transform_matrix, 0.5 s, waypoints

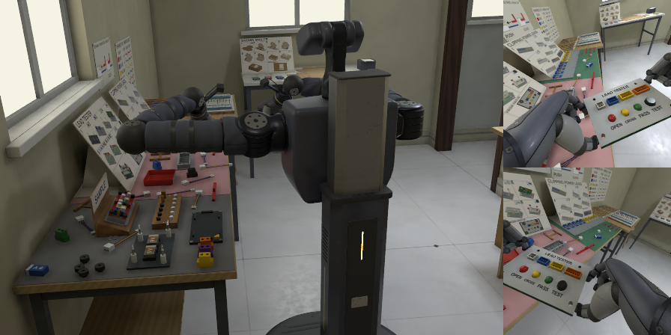R 513 126 156, -10 41 -91, 97 23 0, 30, tips 15 16 125, 15 77 125, 6 43 75, -10 40 66, -22 39 60. L 475 297 156, 8 -41 -91, -98 -21 0, 30, tips 15 -16 124, 15 -78 125, 6 -44 74, -10 -40 66, -22 -39 60. Base. Camera -1211 473 659, 92 -17 -35, -19 -98 -4
right matrix: -0.203 0.974 -0.098 0.513 0.886 0.225 0.406 0.126 0.417 -0.005 -0.909 0.156; gripper: 0.030; thumb: 0.015 0.016 0.125; index: 0.015 0.077 0.125; middle: 0.006 0.043 0.075; ring: -0.010 0.040 0.066; little: -0.022 0.039 0.060
left matrix: 0.189 -0.978 0.083 0.475 -0.887 -0.207 -0.413 0.297 0.421 0.004 -0.907 0.156; gripper: 0.030; thumb: 0.015 -0.016 0.124; index: 0.015 -0.078 0.125; middle: 0.006 -0.044 0.074; ring: -0.010 -0.040 0.066; little: -0.022 -0.039 0.060
base: 0.000 0.000 0.000

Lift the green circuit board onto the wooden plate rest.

right matrix: -0.208 0.973 -0.100 0.511 0.883 0.231 0.408 0.129 0.420 -0.003 -0.907 0.157; thumb: 0.019 0.016 0.124; index: 0.015 0.078 0.125; middle: 0.006 0.043 0.074; ring: -0.010 0.040 0.065; little: -0.021 0.038 0.060
left matrix: 0.184 -0.979 0.084 0.475 -0.887 -0.202 -0.416 0.294 0.424 0.002 -0.906 0.157; thumb: 0.018 -0.016 0.124; index: 0.017 -0.078 0.125; middle: 0.006 -0.044 0.075; ring: -0.010 -0.040 0.067; little: -0.021 -0.039 0.060
base: 0.000 0.000 -0.025
